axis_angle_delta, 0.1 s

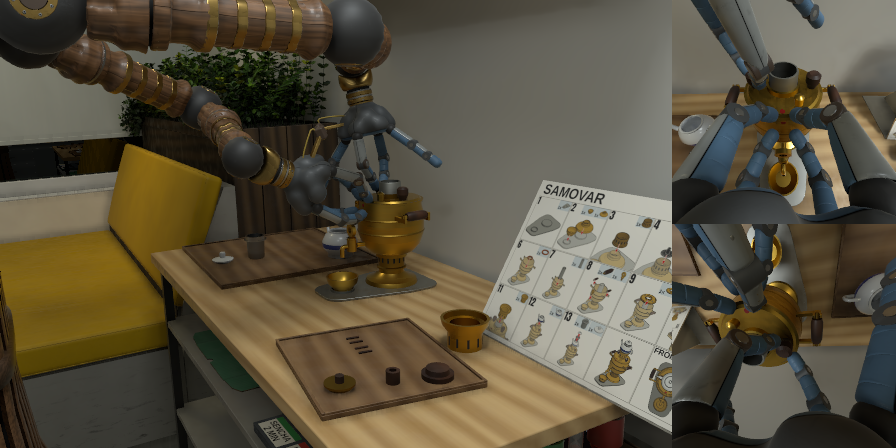R 768 69 230, 12 -17 -98, 81 59 0, 22, tips 0 -20 179, 146 0 158, 0 22 179, -146 0 158. L 685 17 195, 90 -1 -43, 30 -71 64, 30, tips 0 25 179, 25 0 179, 0 -25 179, -25 0 179. Base. Camera 38 -1150 451, 44 87 -22, 89 -46 -4

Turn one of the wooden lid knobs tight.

right position: 0.0 0.0 0.0; rotation: -0.26 0.82 -0.50 0.1; gripper: 0.4; thumb: 0.0 1.9 -1.3; index: -0.8 0.0 0.6; middle: 0.0 -3.0 -2.0; ring: 0.8 0.0 0.6
left position: 0.1 0.0 -0.2; rotation: -0.30 0.93 -0.22 0.3; gripper: 3.0; index: -0.2 -0.2 -0.1; middle: 0.0 0.0 0.0; ring: 0.0 0.0 0.0
